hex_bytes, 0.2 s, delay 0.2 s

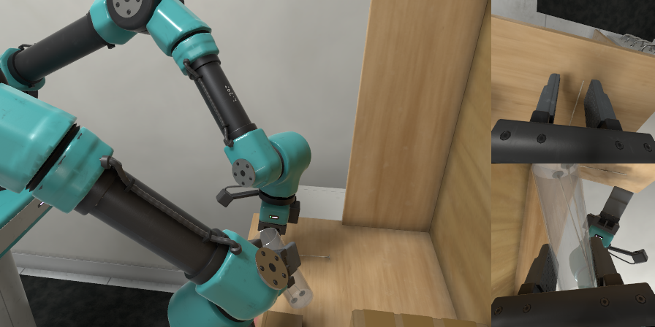R 51 477 542, 50 29 82, -82 45 35, 43. L 48 575 707, -11 99 -5, 11 7 99, 34. Camera 623, 0 49 87, 100 0 0

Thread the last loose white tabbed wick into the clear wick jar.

8008007FF800800800A5A7FA8248657E07CD818A3B
